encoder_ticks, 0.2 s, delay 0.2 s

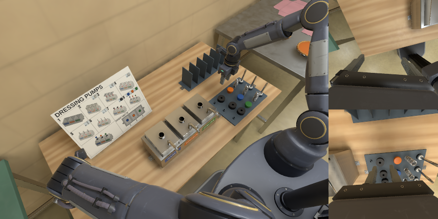R joints 20 42 6 92 -33 46 8, 495 -326 140, -1 1 -100, 0 -100 -1, 36. L joints 9 9 -25 101 -14 61 -48, 359 447 303, 0 0 -100, -35 -94 0, 110. Torso joints 587. Base. Camera 157 346 906, 45 -32 -83, -64 -76 -5
2273,2522,2118,3095,1674,2573,2137,36,2148,2154,1763,3192,1885,2737,1507,110,587,0,0,2048

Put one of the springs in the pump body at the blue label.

2398,2579,2126,2959,1697,2599,1970,36,2148,2154,1763,3192,1884,2737,1508,110,587,0,0,2048
